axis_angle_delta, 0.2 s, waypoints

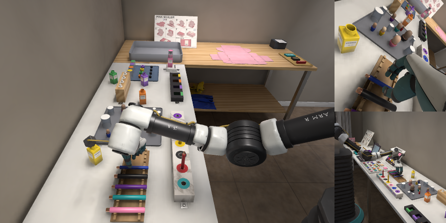R 586 -383 63, 0 0 -100, -1 -100 0, 22, tips 15 28 124, 23 66 125, 6 65 125, -10 40 66, -22 39 59. Base. Camera 479 109 620, -3 -82 -57, -100 1 3

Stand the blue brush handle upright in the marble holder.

position: 0.0 0.0 -0.6; gripper: 2.3; thumb: 0.0 0.0 0.0; index: 0.0 0.0 0.0; middle: 0.0 0.0 0.0; ring: 0.0 0.0 0.0; little: 0.0 0.0 0.0
base: 0.0 0.0 0.0
